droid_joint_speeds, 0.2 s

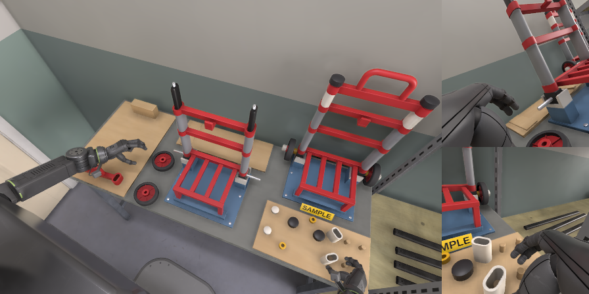R joints -13 65 -24 81 -9 -10 130, 429 -493 85, 41 39 -83, 69 -72 0, 54, tips 13 6 104, 20 72 105, 5 72 105, -8 34 56, -18 33 50. L joints -14 42 -9 86 139 -28 -90, 445 288 116, 40 -49 -77, -80 23 -56, 60, tips 13 -3 104, 19 -75 105, 5 -76 105, -8 -34 55, -18 -33 50. Torso joints 821. Base. Camera 162 -223 890, 50 27 -83, 47 -88 0

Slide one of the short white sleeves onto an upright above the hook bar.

[-0.02, 0.00, 0.02, 0.01, 0.00, -0.01, 0.00, 0.33, 0.000, 0.000, 0.000, 0.000, 0.000, 0.000, 0.000, 0.000, 0.000, 0.000, 0.000, 0.000, 0.000, 0.000, 0.000, 0.00, 0.00, 0.00, 0.00, 0.00, 0.00, 0.00, 0.25, 0.000, 0.000, 0.000, 0.000, 0.000, 0.000, 0.000, 0.000, 0.000, 0.000, 0.000, 0.000, 0.000, 0.000, 0.000, 0.000, 0.000, 0.000, 0.00]
